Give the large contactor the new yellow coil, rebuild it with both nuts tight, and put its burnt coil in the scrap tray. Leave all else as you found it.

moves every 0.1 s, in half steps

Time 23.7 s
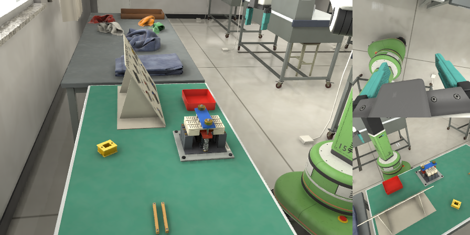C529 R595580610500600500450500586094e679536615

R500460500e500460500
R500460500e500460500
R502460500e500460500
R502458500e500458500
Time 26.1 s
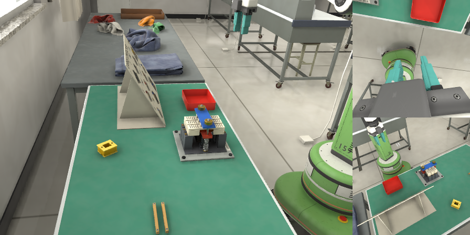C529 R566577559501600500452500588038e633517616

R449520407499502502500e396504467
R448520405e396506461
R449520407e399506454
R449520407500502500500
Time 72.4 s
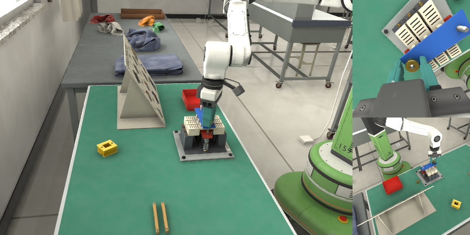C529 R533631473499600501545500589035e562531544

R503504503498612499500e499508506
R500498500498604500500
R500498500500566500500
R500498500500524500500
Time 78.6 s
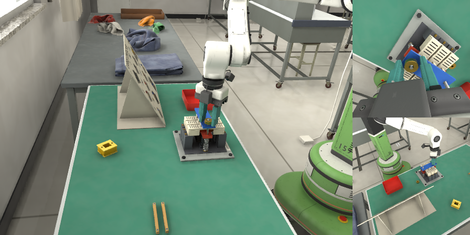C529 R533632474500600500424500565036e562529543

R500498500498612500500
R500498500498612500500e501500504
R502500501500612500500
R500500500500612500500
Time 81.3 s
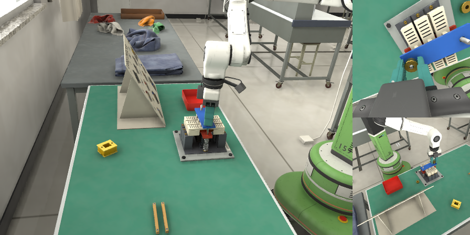C529 R533631474500600500504500600026e562532544

R500500500500388500500
R500500500500388500500
R500500500500388500500
R500500500500388500500
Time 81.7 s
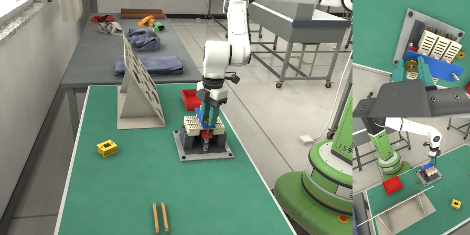C529 R533631474500600500429500571026e562532545

R500500500500388500500
R500500500500388500500
R500500500500388502500
R500500500500388502500
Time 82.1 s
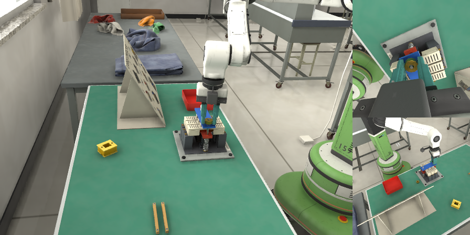C529 R533631474500600500400500496026e562533545

R500498500500388500500
R500500500500388500500
R500500500500388502500
R500500500500388502500
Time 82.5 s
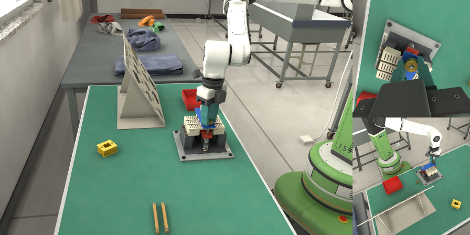C529 R533631474500600500435500424026e562533545

R500500500500388500500
R500500500500388500500
R500500500500388500500
R500500500500388500500
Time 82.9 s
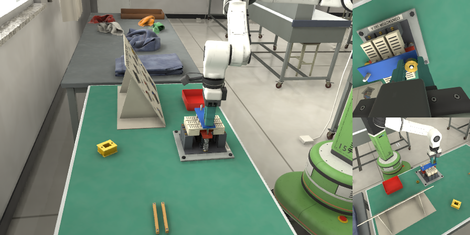C529 R533631474500600500512500401026e562534545

R500500500500388500500
R500498500500388500500
R500498500500394500515
R500500500500434500509
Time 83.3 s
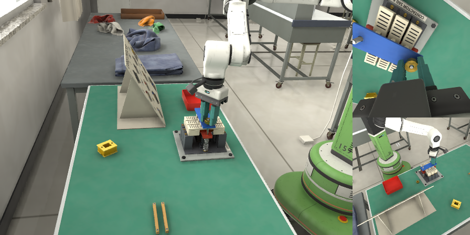C529 R533631474500600500580500440026e562534545

R500500500500476500500
hold
hold
hold
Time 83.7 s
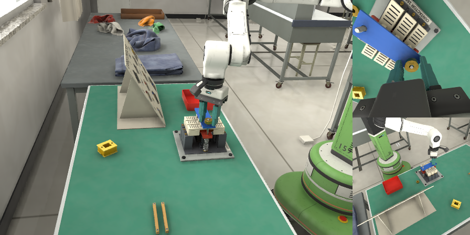C529 R533631474500600500586500449035e562534545

R500498500500508500500
R500498500500546500500
R500500500500586500500
R500500502500606500500
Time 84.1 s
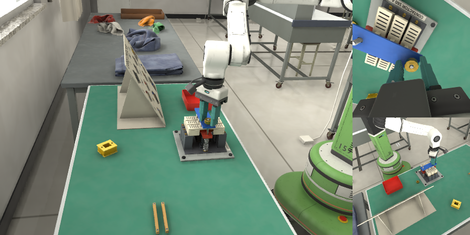C529 R533631474500600500565500424035e562535546

R500498502500612500500
R500498500500612502500
R500500500500612502500
R502500500500612500500
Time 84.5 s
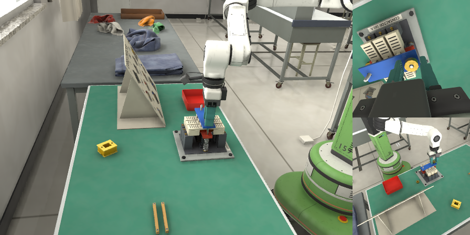C529 R533631474500600500489500401035e563540548

R502500500500612500500
R500500500500612500500
R500500500500612500500
R500498500500612500500e486416468
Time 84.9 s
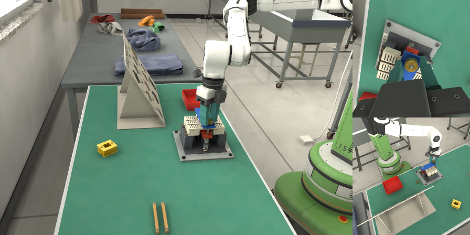C529 R533631474500600500419500441035e564545550

R500500500500612500500
R497494503500614502500
R502500501498614500500
R500498500498612500500
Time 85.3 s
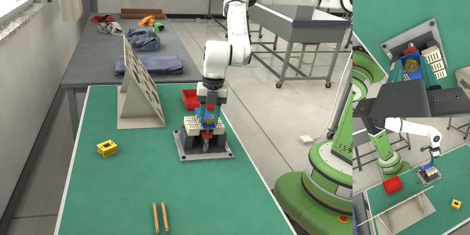C529 R533631474500600500402500519035e563536547

R500500500500612500500
R500500500500612500500
R500498498500612500500
R500500502500612500500
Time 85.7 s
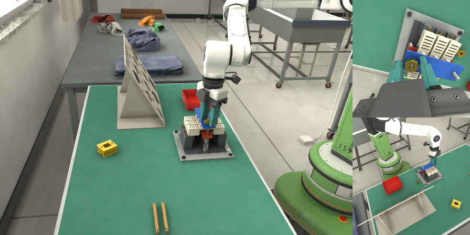C529 R533631474500600500448500585035e563541548

R500500500498612500500
R502500500498612500500e488418468
R500498500500612500500
R496494501500612500500
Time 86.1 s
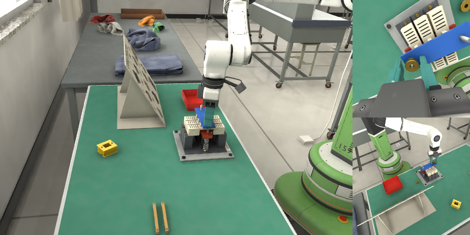C529 R533631473499600500527500596035e562532545

R503504503498612499500
R500496500500612500500
R500498500500604500500
R500500500500566500500e494462483
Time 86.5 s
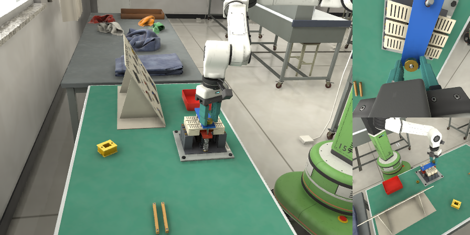C529 R533631474500600500588500547035e563538547

hold
hold
R500500502500500500465
hold
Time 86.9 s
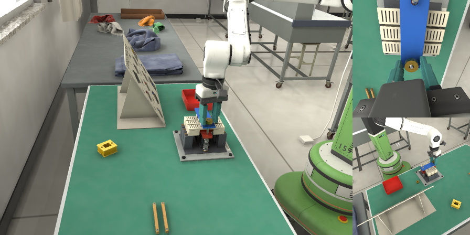C529 R533631474500600500593500538035e562532544

hold
hold
hold
hold
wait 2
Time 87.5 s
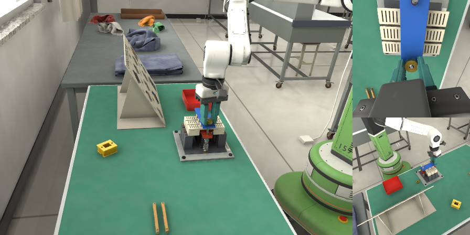C529 R533631474500600500593500538027e562532544

R500500500500454500500
R500500500500408500500
R500500500500390500500
R500500500500388500500
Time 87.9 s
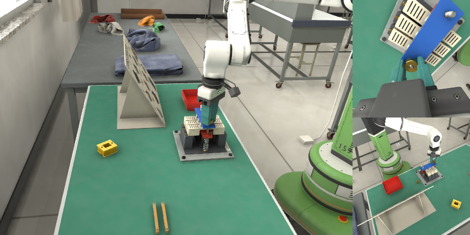C529 R533631474500600500553500585027e562532545

R500500500500388500500
R500500500500388500500
R500500500500388500500
R500500500500388500500
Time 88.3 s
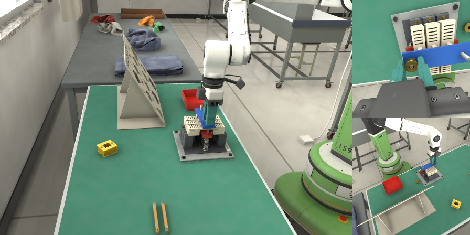C529 R533631474500600500473500596027e562533545

R500500500500388500500
R500500500500388500500
R500500500500388500500
R500500500500388502500
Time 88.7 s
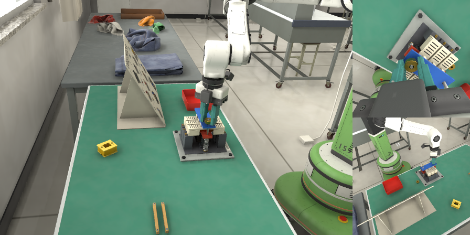C529 R533631474500600500411500546027e562534546

R500500500500388502500
R500500500500388500500
R500500502500388500500
R500500502500388502500
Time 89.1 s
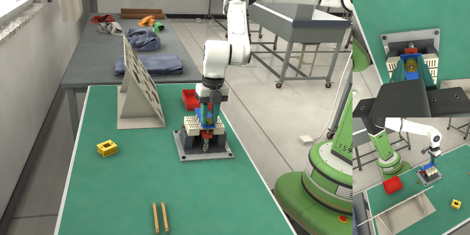C529 R533631474500600500406500466027e562534546

R500500500500388502500
R500500500500388500500
R500500500500388500500
R500500500500388502500
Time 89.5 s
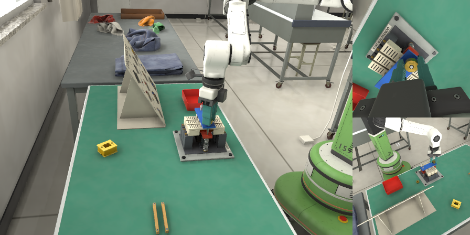C529 R533631474500600500461500408027e562534546

R500500500500388502500
R500500500500388500500
R500500500500388500500
R500500500500388500500
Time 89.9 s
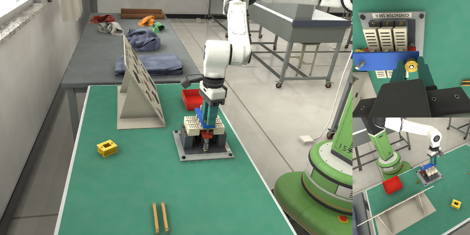C529 R533631474500600500541500409027e562534546

R500500500500388500500
R500500500500394500515
R500500500500434500508
R500500500500476500500
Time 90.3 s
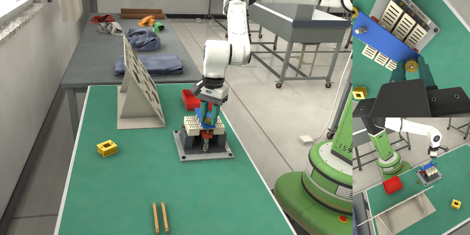C529 R533631474500600500586500448033e562534546

hold
R500498500500508500500
R500498500500546500500
R500500500500588500500
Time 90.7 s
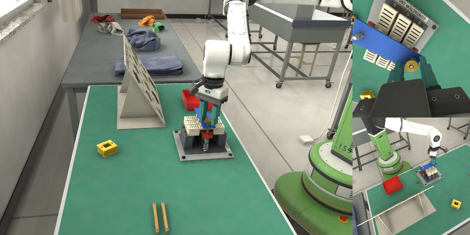C529 R533631474500600500572500431035e562535546

R500500500500608500500
R500500500500612500500
R500500502500612500500
R500498500500612500500
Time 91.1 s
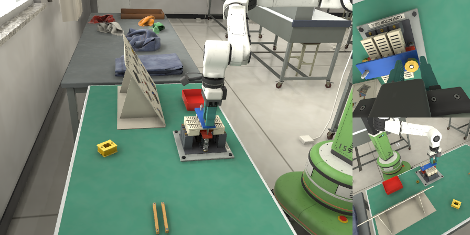C529 R533631474500600500498500400035e563539548

R500500500500612500500
R500498500500612500500
R502500501500614500500
R500498500500614500500
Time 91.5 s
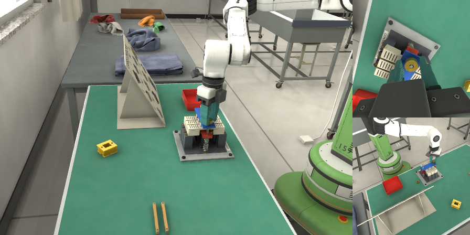C529 R533631474500600500425500434035e564544550

R500500500500612500500
R500500500500612500500e479386456
R502500500500612500500e477342438
R495492503500620502500
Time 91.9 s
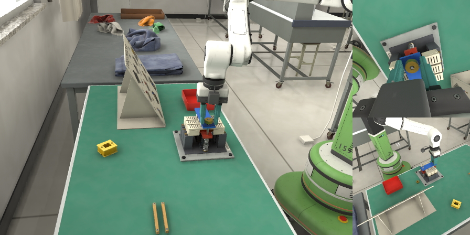C529 R533631474499600500400499509035e562531544

R499498502500618500500e500478492
R500500502500614498500
R500498500500612500500e501500504
R500498500500612500500
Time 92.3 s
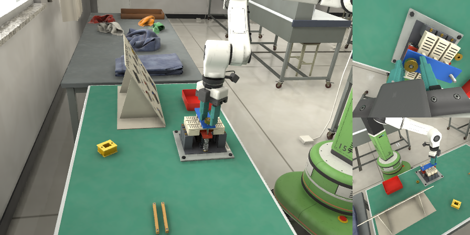C529 R533631474500600500440500580035e562529543

R500500500500612500500e500500500
R500502500500612500500
R500498500498612500500e501500504
R502500500498606500500
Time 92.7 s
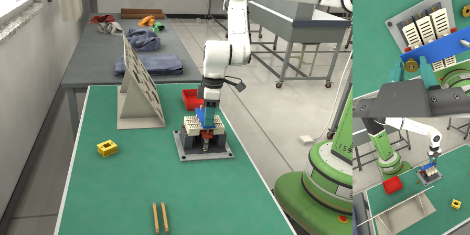C529 R533631474500600500518500598035e562530543

R500498500500568500500
hold
hold
R500498500500500500465
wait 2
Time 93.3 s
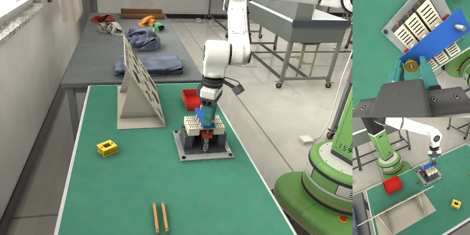C529 R533631474500600500538500593035e562530544

hold
hold
hold
hold
hold
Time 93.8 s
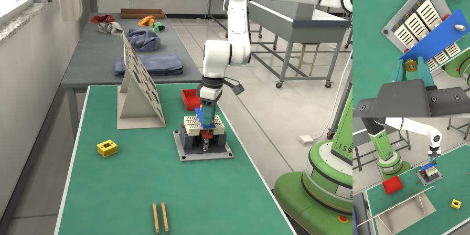C529 R533631474500600500538500593027e562530544

R500500500500454500500e499498496
R500500500500408500500
R500500500500388500500e499496496
R500500500500388500500
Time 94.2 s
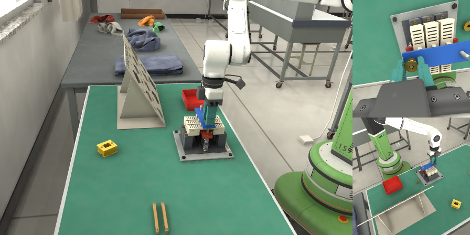C529 R533631474500600500475500597027e562530543

R500500500500388500500e499496494
R500500500500388500500
R500500502500386500500e499496496
R500500502500386500500
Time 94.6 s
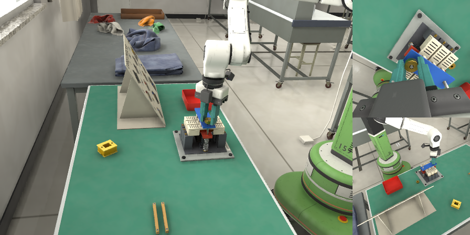C529 R533631474500600500412500547027e562529543

R500500502500388500500e499496494
R500500502500388500500
R500500502500388500500e499498496
R500500502500388500500
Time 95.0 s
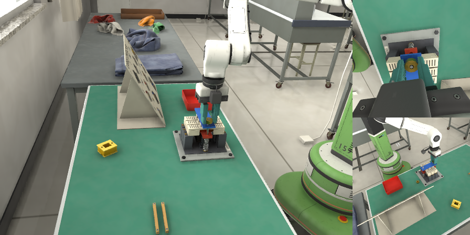C529 R533631474500600500406500467027e562528543

R500500502500388500500e499498494
R500500500500386502500
R500500500500386502500e499498494
R500500500500388500500
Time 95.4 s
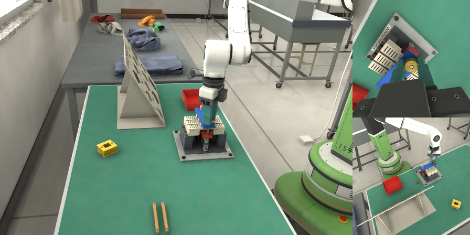C529 R533631474500600500461500408027e562528542

R498500500500388500500e499498494
R498500500500388500500
R498500500500388502500e499498496
R498500500500386502500
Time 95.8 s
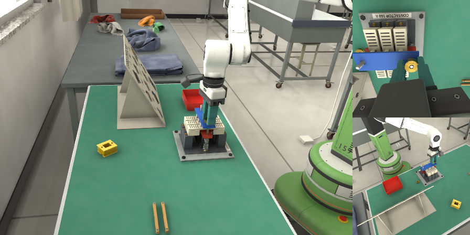C529 R533631474500600500541500409027e562527542

R500500500500386500500e499498494
R500500500500396500500
R500496500500434500500
R500494500500474500500
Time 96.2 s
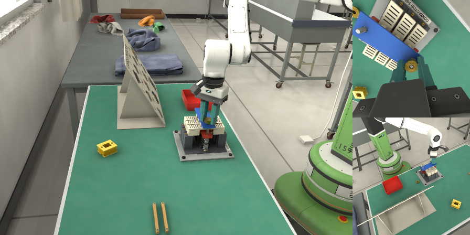C529 R533630474500600500586500448027e562527542

hold
hold
R500498500
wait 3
R500476502500502500500
